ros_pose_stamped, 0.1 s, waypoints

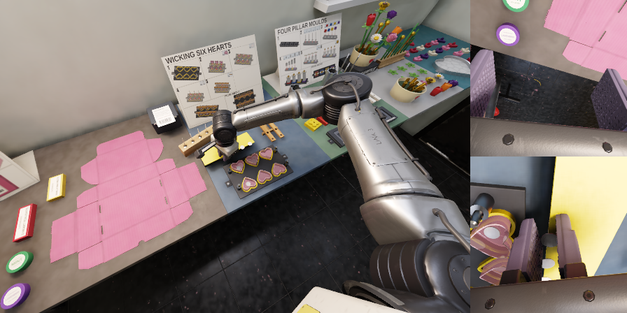R 530 -232 832, 5 1 -100, 99 13 5, 17. L 620 407 1043, 0 0 -100, 0 -100 0, 94. Camera 215 -42 1400, 42 -32 -85, -61 -79 0
right_pose: {position: {x: 0.5298, y: -0.2321, z: 0.8316}, orientation: {x: 0.659, y: 0.751, z: 0.020, w: 0.016}}
right_gripper: {position: 0.0172}
left_pose: {position: {x: 0.6204, y: 0.4072, z: 1.0433}, orientation: {x: 1.000, y: 0.001, z: 0.000, w: 0.000}}
left_gripper: {position: 0.0940}

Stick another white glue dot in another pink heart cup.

right_pose: {position: {x: 0.5292, y: -0.2322, z: 0.8305}, orientation: {x: 0.661, y: 0.750, z: 0.026, w: 0.021}}
right_gripper: {position: 0.0163}
left_pose: {position: {x: 0.6204, y: 0.4072, z: 1.0426}, orientation: {x: 1.000, y: 0.007, z: 0.000, w: 0.000}}
